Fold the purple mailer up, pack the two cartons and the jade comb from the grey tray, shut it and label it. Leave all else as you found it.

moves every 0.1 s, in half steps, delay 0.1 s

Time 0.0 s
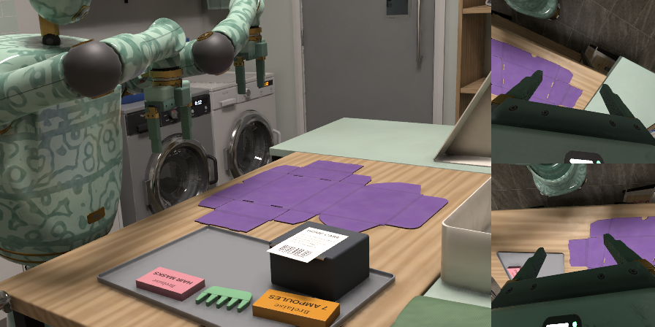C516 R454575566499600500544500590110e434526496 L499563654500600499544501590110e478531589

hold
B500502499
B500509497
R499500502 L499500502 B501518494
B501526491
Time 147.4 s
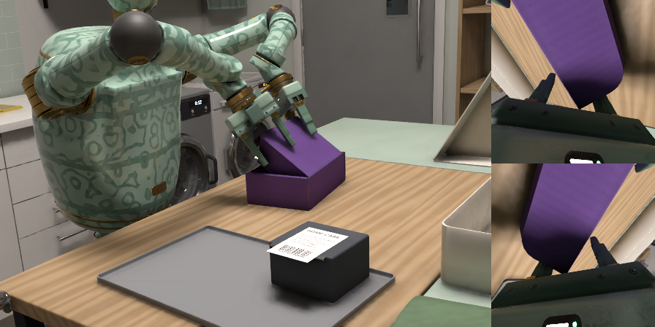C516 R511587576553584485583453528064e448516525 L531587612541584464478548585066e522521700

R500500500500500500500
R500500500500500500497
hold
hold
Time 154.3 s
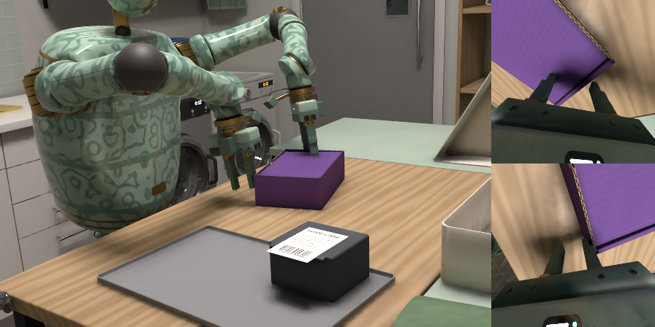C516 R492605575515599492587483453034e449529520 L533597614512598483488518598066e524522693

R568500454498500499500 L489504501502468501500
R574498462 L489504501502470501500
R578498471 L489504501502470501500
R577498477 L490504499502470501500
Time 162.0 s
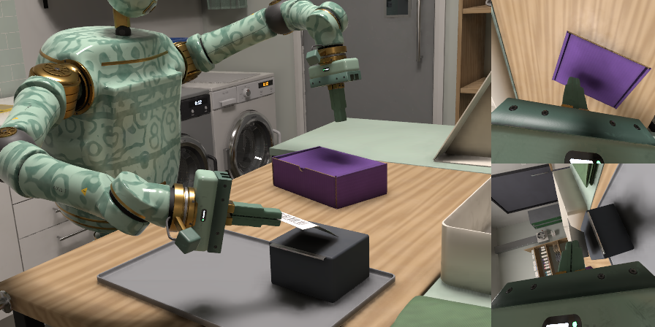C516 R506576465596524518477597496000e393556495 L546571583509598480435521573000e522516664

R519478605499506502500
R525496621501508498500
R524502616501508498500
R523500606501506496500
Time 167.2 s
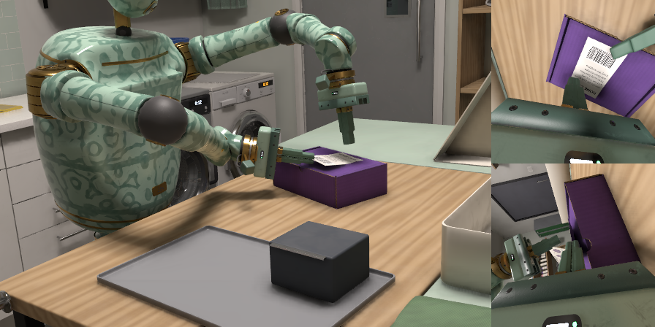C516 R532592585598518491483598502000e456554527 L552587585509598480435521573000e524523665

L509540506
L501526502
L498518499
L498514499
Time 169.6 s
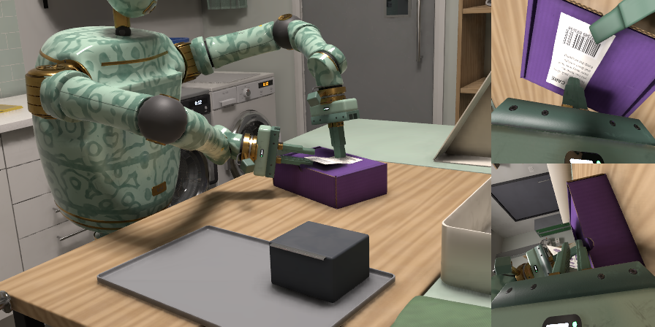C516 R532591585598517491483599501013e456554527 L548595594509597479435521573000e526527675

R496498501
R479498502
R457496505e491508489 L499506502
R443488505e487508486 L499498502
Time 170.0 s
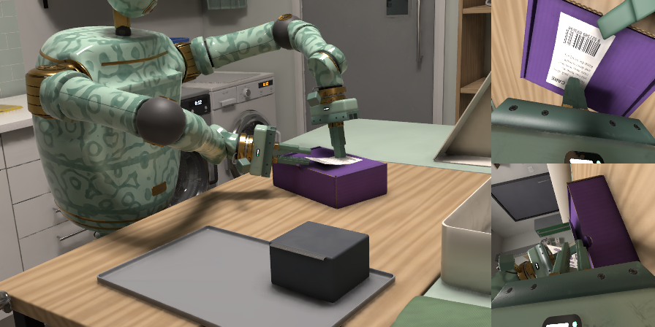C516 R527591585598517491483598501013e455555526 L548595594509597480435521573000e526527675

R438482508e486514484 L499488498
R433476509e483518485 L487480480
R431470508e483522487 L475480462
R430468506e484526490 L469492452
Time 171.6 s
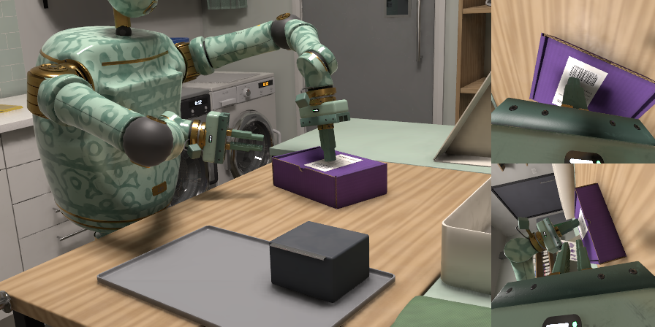C516 R503582588598517491483599501013e449563522 L538593580509598480435521573000e524525662

L472508457
L484516475
L496514493
L498514501
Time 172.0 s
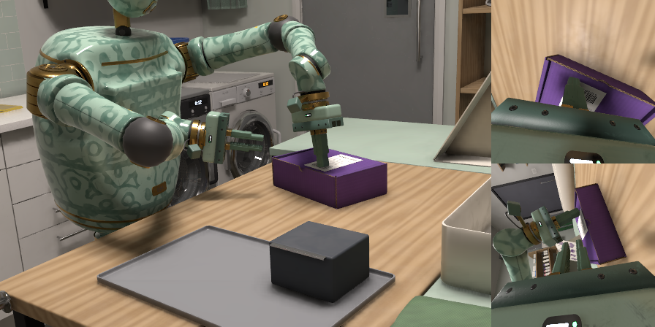C516 R503582588598517491483599501013e449563522 L535595574509598480435521573000e523527656

L498514501
hold
hold
L498498499
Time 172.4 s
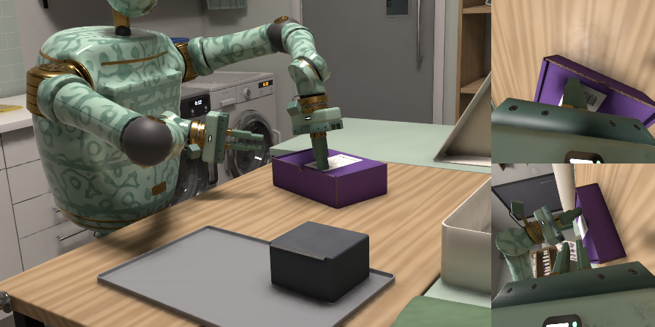C516 R503582588598517491483599501013e449563522 L535596574509597480435521573000e523528656

L497488503
L487478517
L478476534
L474492541
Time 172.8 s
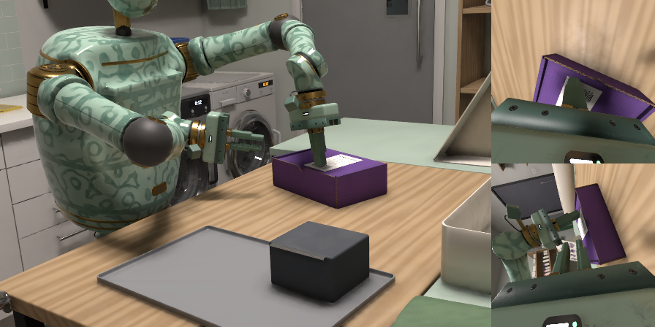C516 R503582588598517491483599501013e449563521 L533593576509598480435521573000e523526658

L475508539
L484516522
L494514507
L499514502
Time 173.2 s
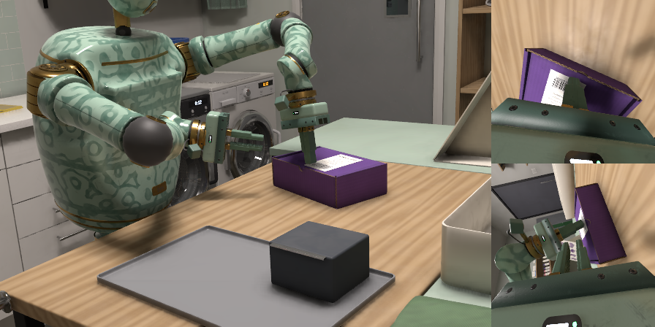C516 R503582588598517491483599501013e449563521 L529595582509597480435521573000e525525665

L500514500
L500510500
L500508500
L500498500
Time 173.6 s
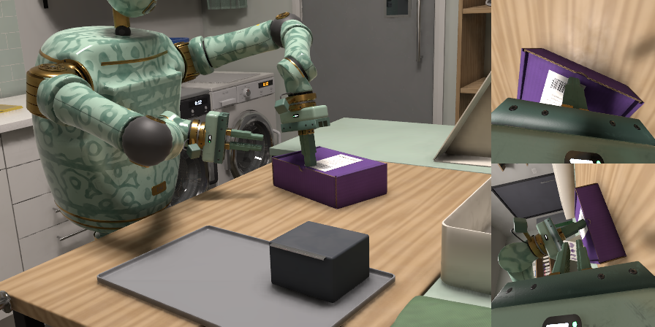C516 R503582588598517491483599501013e449563522 L529596582509597480435521573000e525525664

L499486502
L503464503
L503452503
L501466502
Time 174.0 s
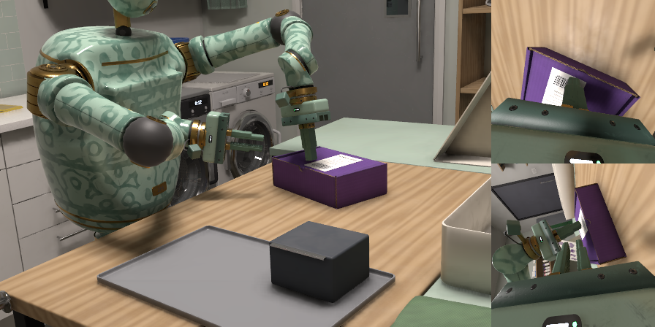C516 R503582588598517491483599501013e449563522 L530590583509598480435521573000e524522665

hold
hold
L500500500
hold
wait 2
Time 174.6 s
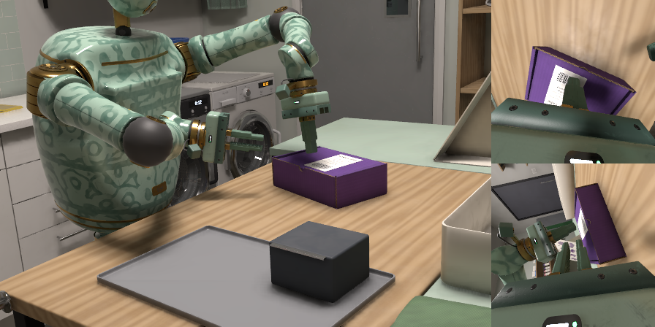C516 R503582588598517491483599501013e449563522 L530589583509598480435521573000e524521666

hold
R500498500500500500540 L498466508500500500540
R500498500500500500540 L495432517500500500540
R498498501500500500540 L492422521500500500540
R498500501500500500540 L491424518500500500530
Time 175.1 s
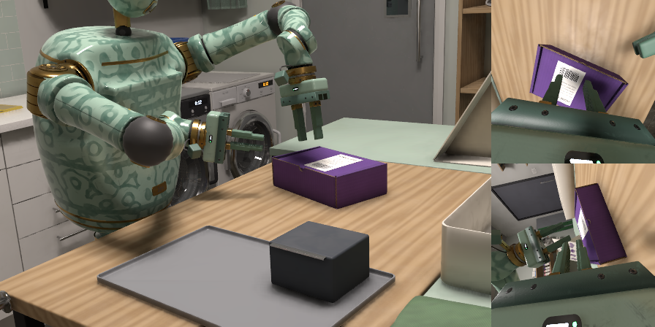C516 R503582588598517491483598501013e449563521 L529577586509597480435521573055e522515670

R498500499500500500540 L493424519
R500500500500500500540 L493424519
R499498502500500500527 L493424519
L493430517
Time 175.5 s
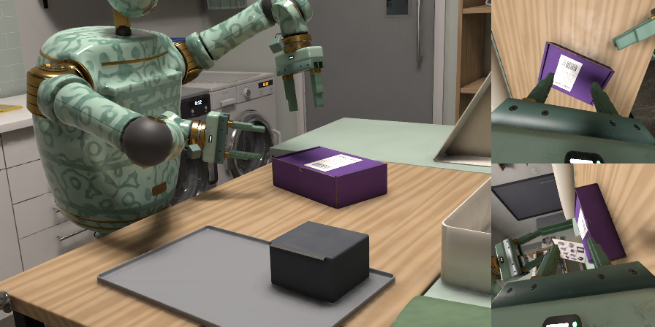C516 R503582588598517491483598501053e449563521 L528562590509597480435521573070e520509673

L495456511
R498500499
hold
hold
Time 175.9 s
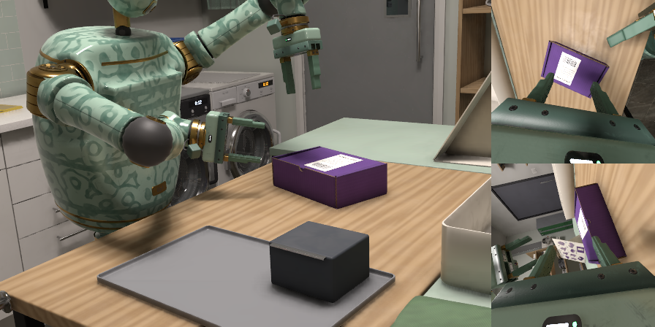C516 R503582588598517491483598501070e449563521 L527555591509598480435521573070e518505675

hold
hold
hold
hold
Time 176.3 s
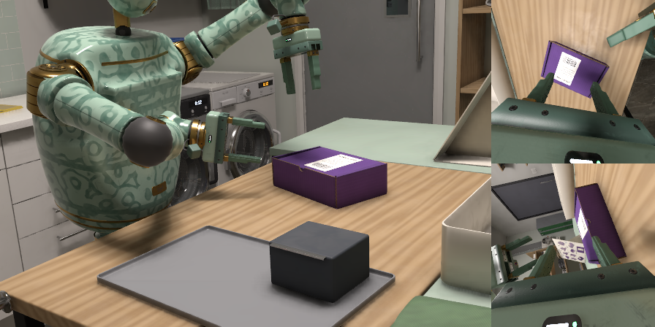C516 R503582588598517491483598501070e449563521 L527555591509598480435521573070e518505675

hold
hold
hold
hold
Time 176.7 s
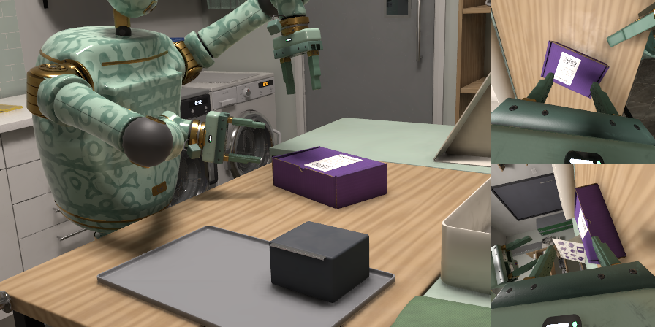C516 R503582588598517491483598501070e449563521 L527555591509598480435521573070e518505675

done
